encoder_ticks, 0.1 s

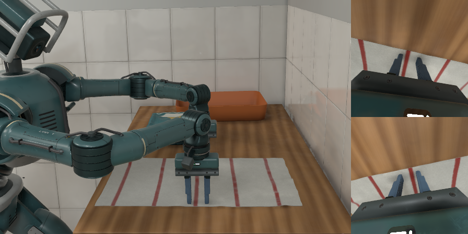R joints 86 29 -86 78 -94 91 -41, 543 -147 14, 1 0 -100, -100 0 -1, 35. L joints 84 31 -83 80 84 -94 -42, 539 163 14, 0 0 -100, 100 0 0, 36. Torso joints 257. Base. Camera 588 -1308 564, -8 96 -27, 100 7 -3
3029,2377,1069,2937,981,3084,1581,35,3005,2401,1107,2954,3006,984,1573,36,257,0,0,2048

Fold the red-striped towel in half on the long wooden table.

3026,2374,1066,2933,979,3083,1580,35,3001,2398,1107,2946,3008,985,1568,36,256,0,0,2048
